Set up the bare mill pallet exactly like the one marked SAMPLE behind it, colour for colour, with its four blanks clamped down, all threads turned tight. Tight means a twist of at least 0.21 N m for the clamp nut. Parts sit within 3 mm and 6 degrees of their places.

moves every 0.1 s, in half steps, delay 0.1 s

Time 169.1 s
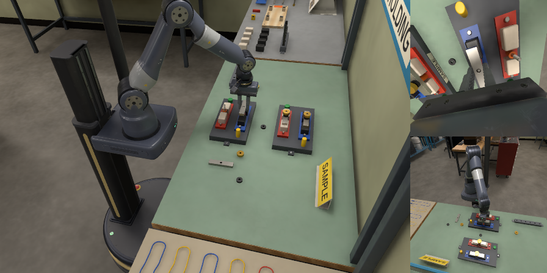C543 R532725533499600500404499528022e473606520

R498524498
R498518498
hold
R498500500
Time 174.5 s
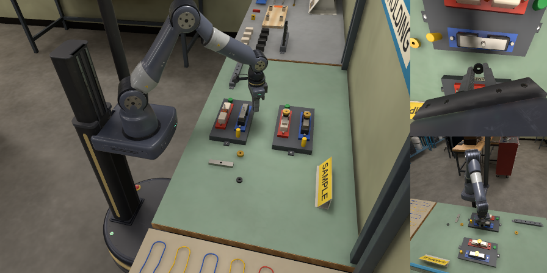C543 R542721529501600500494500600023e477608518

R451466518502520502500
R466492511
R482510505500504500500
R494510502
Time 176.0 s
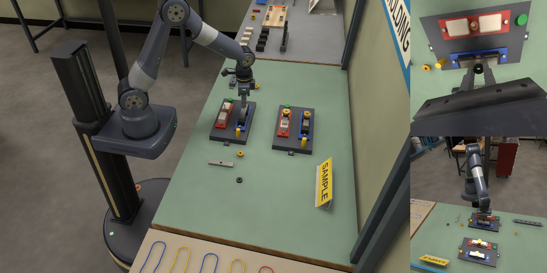C543 R532720533500600500511500599023e470604519

R498508500
R500508500
R498512498
R498516498
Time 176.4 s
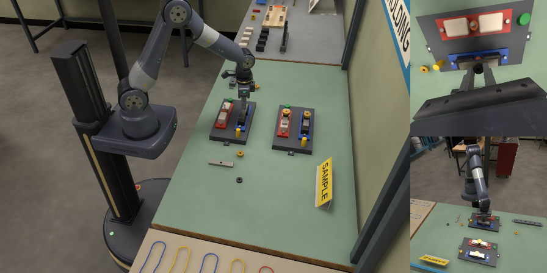C543 R532723534500600500511500599023e472605520

R498514498
R498512498
R498510498
R498508500
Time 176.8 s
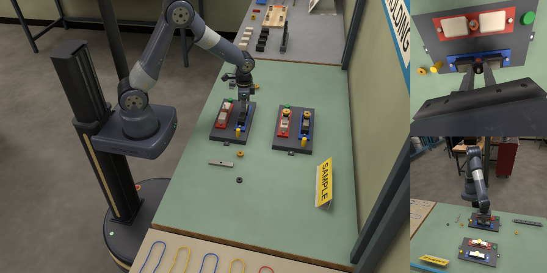C543 R532726533500600500511500599023e474606520

hold
hold
R498502498500500500510
hold
hold
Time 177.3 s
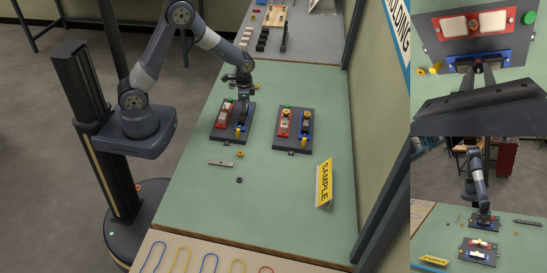C543 R532727533500600500511500599025e474607520

hold
R498488500
R498470500
R493452486
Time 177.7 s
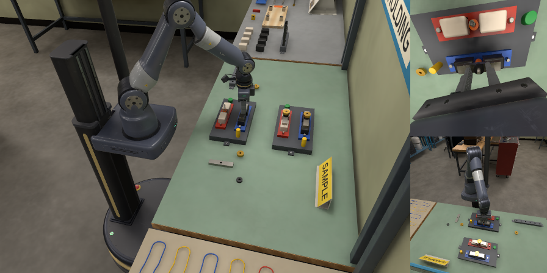C543 R532727533500600500511500599033e474607520

R480442459500504500503
R469448435500506500505
R462466416500506500500
R458486410500504500500
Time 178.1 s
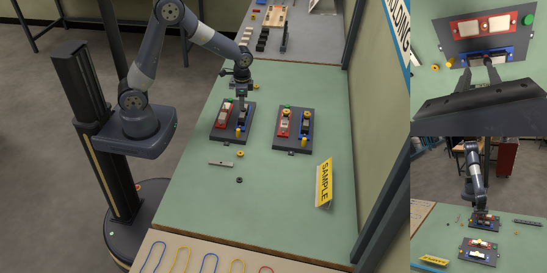C543 R528716526500600500513500599038e465600515

R456500406500506500500
R456508408500506500500
R456516408498506500500
R458522408498506500500
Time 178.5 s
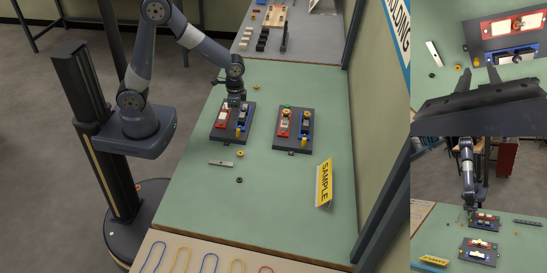C543 R519715506500600501517499599038e458597507

R458528410500506500500
R460536412500506500500
R460542414498506502500
R463548424498504502500
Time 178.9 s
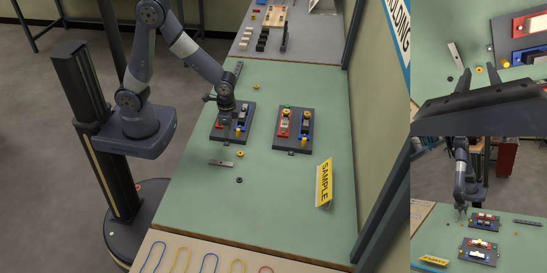C543 R510721486501600501522499598038e457597499

R469556435498504500500
R478552453
R487540475
R494526490
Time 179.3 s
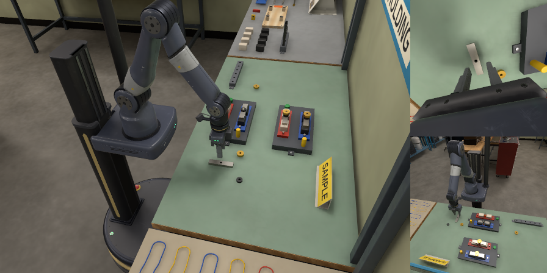C543 R504732472500600501525499597038e463601490

hold
hold
R500498500500502500500
R500500500
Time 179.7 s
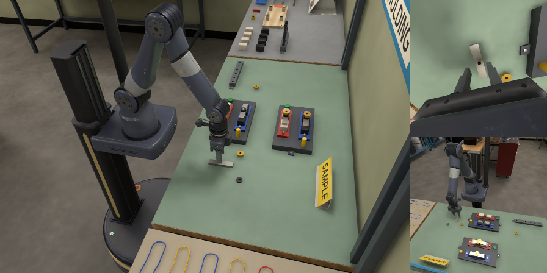C543 R503736471500600500524500597038e465603488

hold
hold
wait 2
R500500502
hold
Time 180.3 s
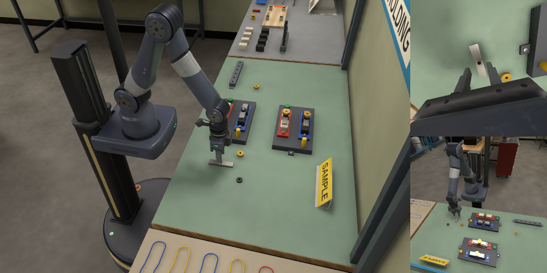C543 R503736471500600500525500597038e465603488

hold
R498498500
R498502500
R500516500
R502530502
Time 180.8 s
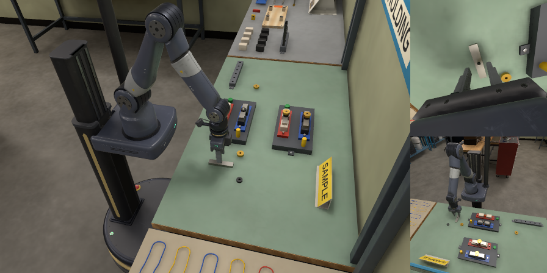C543 R503736471500600500525500597038e466603488

R502536502
R500536500
R498528500
R498516500
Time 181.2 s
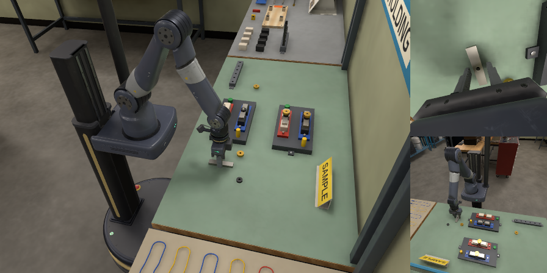C543 R504744472500600500525500597038e472607486

R498508500
hold
hold
R498498500500500500474
hold
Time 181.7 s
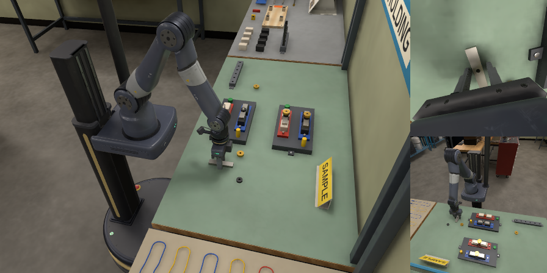C543 R504746472500600500525500597038e474609485

hold
hold
hold
hold
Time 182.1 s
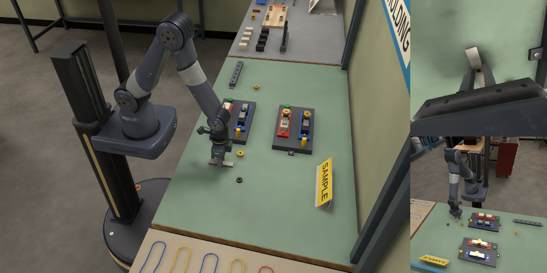C543 R504746472500600500525500597022e473609485

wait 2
R500480508500492500500
R501458518500480500500
R506440542500466500500
R509430566500452500500
R512430583500440500500
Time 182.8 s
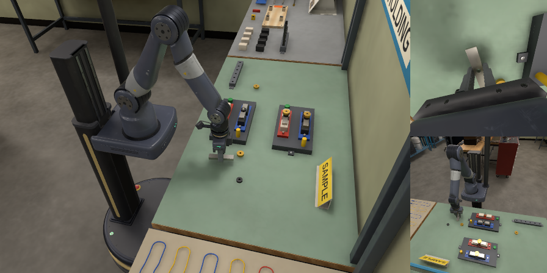C543 R505738476500600500511500599022e468604490

R512438591500434500500
R514446595500432500500
R514450597500430500500
R516454599500428500500
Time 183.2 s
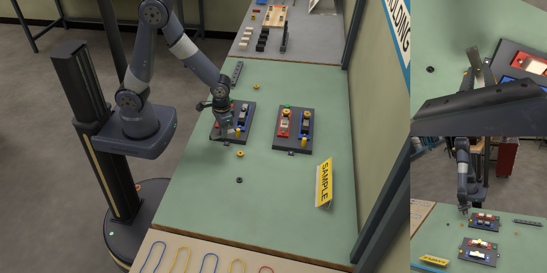C543 R507724496500600499463501593022e458597503

R516460601502430500500
R518466605502432500500
R517474607500434500500
R516488601500444500500
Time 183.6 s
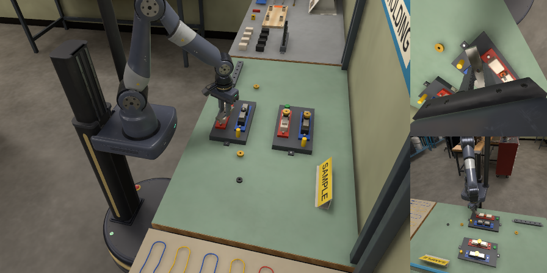C543 R511715521500600499417501556022e453595514

R514504591502452500500
R509518562502470500500
R505526530502486500500
R504518510
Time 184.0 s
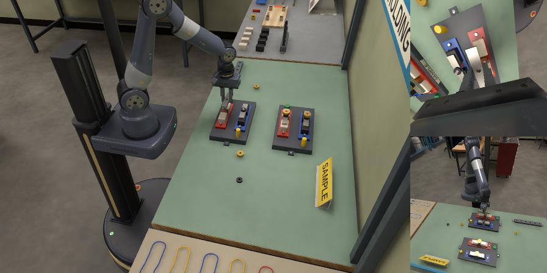C543 R514716537500600499405500530022e457597519

R500504502500498500500
R498498498
hold
hold
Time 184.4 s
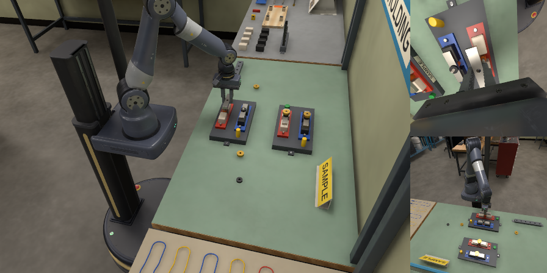C543 R514718538500600500404500528022e459598520

hold
hold
R498498496
hold
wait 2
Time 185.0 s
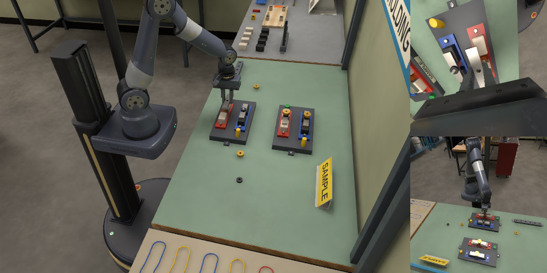C543 R514719538500600500404500528022e459598520

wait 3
R490500502502500500500
R482502505
R482504505
R488506503
R494508500502500502500
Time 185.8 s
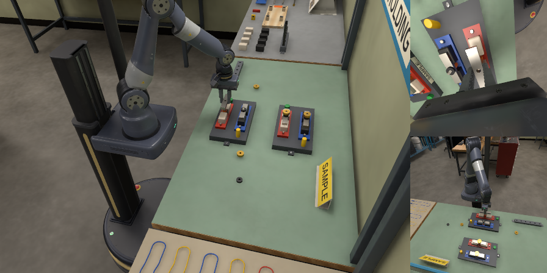C543 R512719539500600500404500528022e458597520

R498508498
R498508498500500500500
R498508500
R498512500
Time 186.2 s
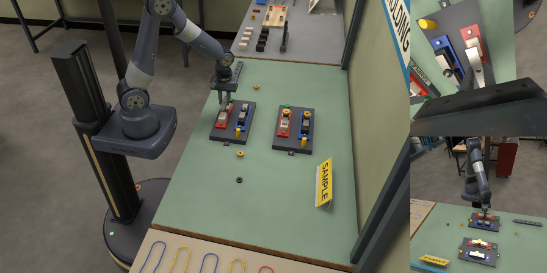C543 R511722539499600501404499528022e459598521

R498516498
R498520498
R500524498
R498524498
